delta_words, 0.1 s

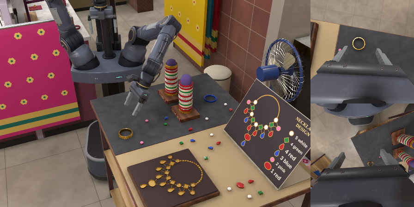R -282 690 1648, 0 100 0, 100 0 10, 110. L -140 955 1331, -46 85 -24, -45 0 89, 87. Base. Camera 1093, -1 57 82, 100 2 0

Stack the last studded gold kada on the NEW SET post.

R right 0 tipaway 0 L left 41 down 31 away 13 cw 5 tipleft 1
